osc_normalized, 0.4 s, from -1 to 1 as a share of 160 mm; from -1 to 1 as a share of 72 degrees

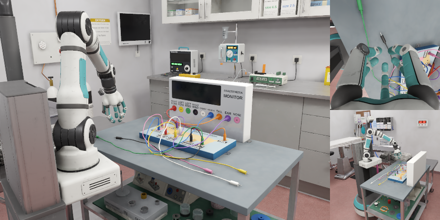R 408 365 127, 22 13 -97, 67 -74 5, 34, tips 0 -25 147, 24 -8 146, 15 20 147, -15 20 147, -24 -8 146. Base. Camera -259 -909 537, 59 77 -26, 79 -61 -2

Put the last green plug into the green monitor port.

[-0.312, 0.424, -0.208, -0.009, 0.156, -0.358, 0.57, 0.000, 0.000, 0.000, 0.000, 0.000, 0.000, 0.000, 0.000, 0.000, 0.000, 0.000, 0.000, 0.000, 0.000, 0.000, 0.000, 0.000, 0.000]
